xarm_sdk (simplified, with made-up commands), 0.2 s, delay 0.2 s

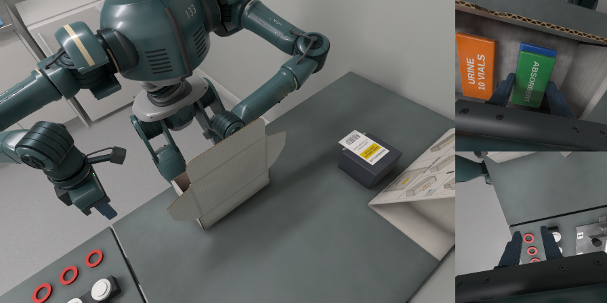R 345 -355 211, 0 0 -100, 100 -1 0, 33. L 363 -29 35, 1 -1 -100, 2 100 -1, 55. Base. Camera 758 -264 701, -56 31 -77, 60 79 -11
right.set_servo_cartesian([344.6, -354.6, 210.8, -179.8, -0.1, 89.4])
right.set_gripper_position(257)
left.set_servo_cartesian([362.9, -28.8, 35.3, -179.5, 0.3, 178.6])
left.set_gripper_position(423)
base.move(0.0, 0.0, 0.0)

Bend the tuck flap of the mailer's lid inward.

right.set_servo_cartesian([344.8, -354.7, 210.5, -179.8, -0.1, 89.4])
left.set_servo_cartesian([362.2, -28.2, 33.4, -179.6, 0.4, 178.6])
left.set_gripper_position(547)
